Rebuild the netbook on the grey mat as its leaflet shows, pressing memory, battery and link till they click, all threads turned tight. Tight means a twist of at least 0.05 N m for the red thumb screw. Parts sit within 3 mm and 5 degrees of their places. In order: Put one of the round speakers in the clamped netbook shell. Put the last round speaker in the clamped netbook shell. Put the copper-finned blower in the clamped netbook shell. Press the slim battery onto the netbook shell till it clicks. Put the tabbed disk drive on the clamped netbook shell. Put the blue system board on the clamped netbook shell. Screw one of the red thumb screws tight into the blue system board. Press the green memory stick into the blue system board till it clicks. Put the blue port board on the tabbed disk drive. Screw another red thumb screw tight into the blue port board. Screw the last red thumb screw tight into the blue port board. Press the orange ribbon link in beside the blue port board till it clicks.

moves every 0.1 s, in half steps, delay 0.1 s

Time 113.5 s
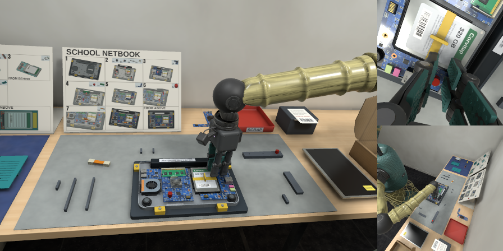C531 R532619394501600500471500596017e648532387

R513498492
R528498503
R529500508
R523502511500498500500
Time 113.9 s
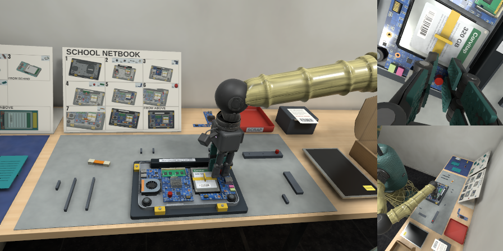C531 R535619394501600500470500595017e650531387

R515502508500466500500e515512496
R505500505500426500500e508514499
R500500500500430500500
R498500500500466500500
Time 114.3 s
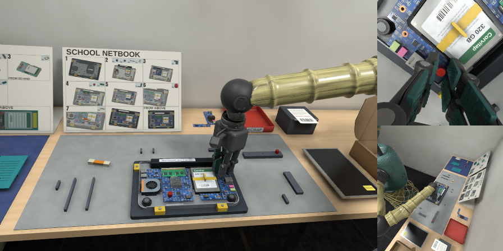C531 R537619395500600500440500580016e654533385

hold
R498500500500500500484
hold
hold
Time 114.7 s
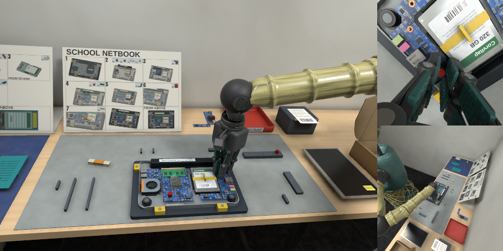C531 R537619395500600500434500575007e653533386

hold
hold
R500498500500522500500
R500498500500556500500e498498500
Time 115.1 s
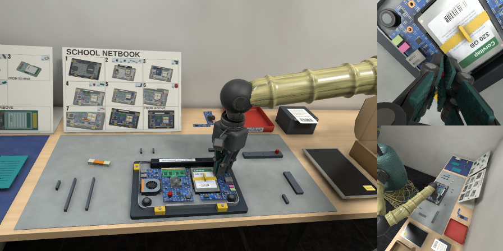C531 R537620395500600500435500576005e653533386

R500498500500578498500
R500498500500584500500e496494500
R500498500500584500500
R500498500500584500500e498496500
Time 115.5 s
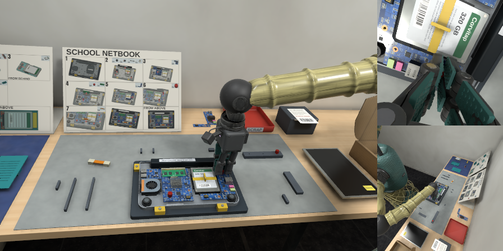C531 R537620395500600500486500599005e653532386

R500498500500562500500
R500498500500530500500
hold
hold
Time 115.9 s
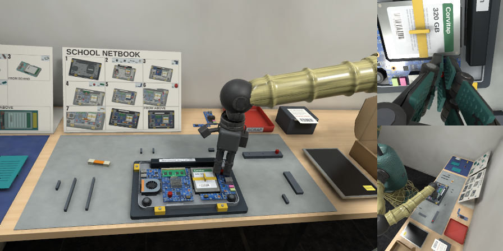C531 R537620395500600500522500598005e653531385

hold
R500498500500500500510
hold
R500496500
hold
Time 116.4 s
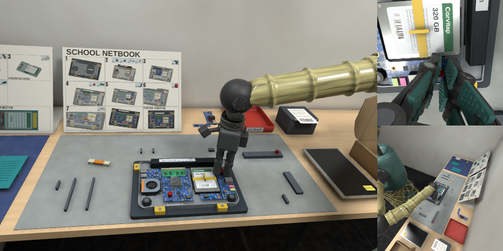C531 R537619395500600500522500598016e653531385

hold
R500500498
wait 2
R498492500
R500480500
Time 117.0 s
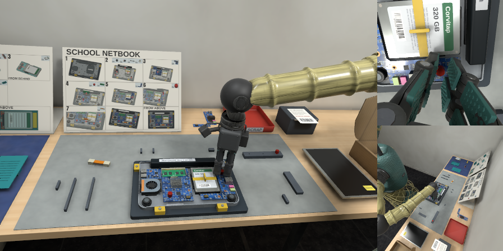C531 R537619395500600500522500598016e653531385

R504466500502500500500
R509458505504502502500e518488488
R528464520515504508500e547496476
R552476537527506511508e579502461
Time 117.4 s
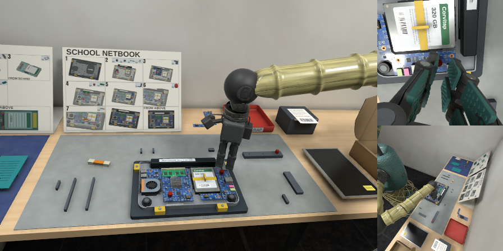C531 R539612396499600503523497597016e655528384

R578488554535510514500e601516448
R595494566537512513511e614528438
R604498569527514507500e605534436
R606500571516514502500e584532442
